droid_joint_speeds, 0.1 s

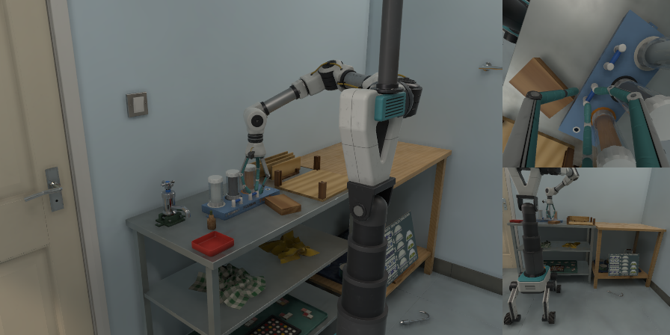R joints 100 25 -121 86 -79 64 -126, 540 -61 884, 1 0 -100, 100 3 1, 35, tips 0 -24 199, 21 13 200, -17 13 200. Torso joints 399. Base. Camera -608 1135 1506, 67 -68 -30, -72 -70 -1

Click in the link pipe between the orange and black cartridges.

[0.02, 0.02, 0.00, 0.05, -0.01, 0.00, 0.03, 0.80, 0.000, 0.000, 0.000, -0.005, -0.032, -0.016, -0.068, -0.022, -0.011, 0.002, 0.000, 0.000, 0.00]
